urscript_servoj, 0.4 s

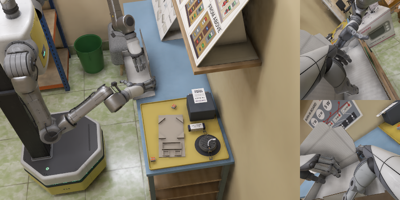R joints -1 12 -14 118 49 -44 47, 563 -80 836, 14 95 -28, 99 -14 0, 104, tips 6 -35 118, 25 137 118, 6 137 118, -12 140 112. L joints 92 46 -123 110 22 -7 59, 570 27 838, 10 -1 -99, -18 98 -3, 76, tips 11 -5 134, 25 -97 135, 6 -97 136, -11 -98 131. Torso joints 696. Base. Camera 526 -1346 2170, 5 64 -77, 99 -14 -6
servoj([-0.0188, 0.2154, -0.2363, 2.0673, 0.8511, -0.7679, 0.8166]) # right
rq_move(0) # right
set_thumb([0.006, -0.035, 0.118]) # right
set_index([0.025, 0.137, 0.118]) # right
set_middle([0.006, 0.137, 0.118]) # right
set_ring([-0.012, 0.140, 0.112]) # right
servoj([1.6133, 0.8007, -2.1549, 1.9184, 0.3807, -0.1181, 1.0336]) # left
rq_move(69) # left
set_thumb([0.011, -0.005, 0.134]) # left
set_index([0.025, -0.097, 0.135]) # left
set_middle([0.006, -0.097, 0.136]) # left
set_ring([-0.011, -0.098, 0.131]) # left
set_torso([0.696])
set_base([0.000, 0.000, 0.0000])

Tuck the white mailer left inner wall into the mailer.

servoj([-0.0186, 0.2156, -0.2365, 2.0658, 0.8537, -0.7654, 0.8140]) # right
set_thumb([0.006, -0.034, 0.118]) # right
set_index([0.025, 0.136, 0.117]) # right
set_ring([-0.011, 0.140, 0.111]) # right
servoj([1.5839, 0.7975, -2.1448, 1.9065, 0.3699, -0.1235, 1.0247]) # left
rq_move(60) # left
set_thumb([0.011, -0.004, 0.134]) # left
set_index([0.025, -0.099, 0.135]) # left
set_middle([0.006, -0.098, 0.135]) # left
set_ring([-0.011, -0.099, 0.131]) # left
set_base([0.000, 0.000, -0.0001])
